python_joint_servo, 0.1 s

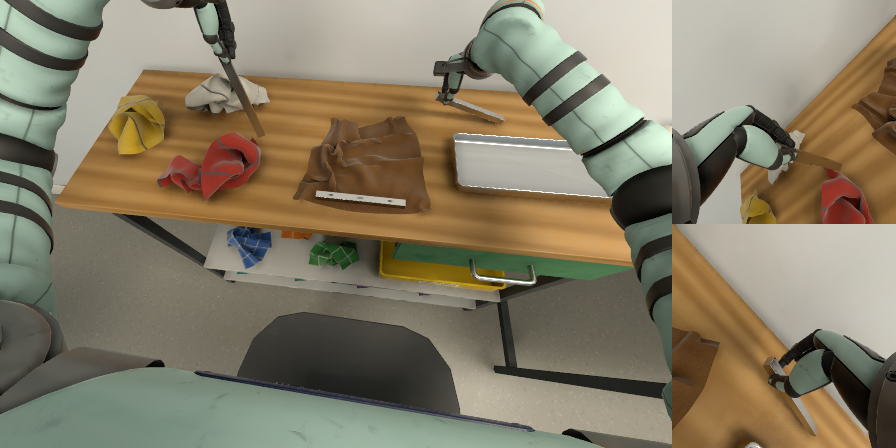R joints 71 38 -44 77 68 -88 68, 668 -149 915, 0 0 -100, 100 5 0, 3, tips 14 29 103, 15 51 105, 5 38 53. L joints 64 58 -19 115 105 -132 97, 526 238 1067, 0 0 -100, -100 -2 0, 2, tips 13 -33 103, 17 -45 104, 3 -51 105. Torso joints 212. Base. Head 8 55. Camera 147 11 1313, 42 8 -90, 14 -99 -2
right.servo_j([1.233, 0.667, -0.768, 1.347, 1.192, -1.540, 1.183])
right.gripper.move(0.003)
right.move_thumb(0.014, 0.029, 0.103)
right.move_index(0.015, 0.051, 0.105)
right.move_middle(0.005, 0.038, 0.053)
left.servo_j([1.114, 1.014, -0.334, 2.007, 1.838, -2.305, 1.699])
left.gripper.move(0.002)
left.move_thumb(0.013, -0.033, 0.103)
left.move_index(0.017, -0.045, 0.104)
left.move_middle(0.003, -0.051, 0.105)
torso.move(0.212)
base.move(0.000, 0.000, 0.000)
head.move(0.141, 0.960)

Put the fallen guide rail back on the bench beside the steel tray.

right.servo_j([1.250, 0.688, -0.752, 1.356, 1.230, -1.571, 1.179])
right.gripper.move(0.000)
right.move_thumb(0.015, 0.045, 0.097)
right.move_index(0.016, 0.035, 0.098)
left.servo_j([1.116, 1.015, -0.334, 2.007, 1.840, -2.306, 1.701])
left.gripper.move(0.000)
left.move_thumb(0.011, -0.043, 0.100)
left.move_middle(0.004, -0.042, 0.101)
head.move(0.139, 0.960)
